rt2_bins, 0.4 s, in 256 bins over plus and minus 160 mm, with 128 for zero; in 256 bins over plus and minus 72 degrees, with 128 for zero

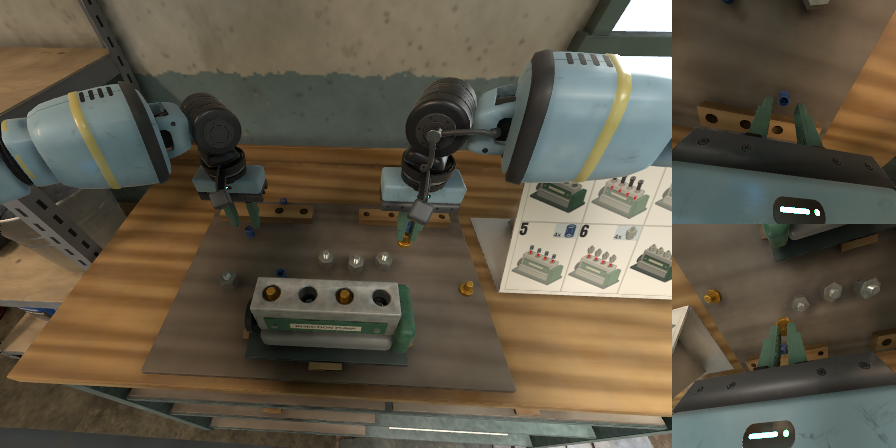R 510 -101 106, 0 0 -100, 0 100 0, 11. L 565 208 60, 0 -1 -100, 0 100 -1, 31. Base. Head 3 48. Camera 195 4 472, 67 4 -74, 6 -100 0

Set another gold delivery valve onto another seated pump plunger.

0 88 172 162 128 128 128 255 128 128 128 128 128 128 184 128 128 128 128 128
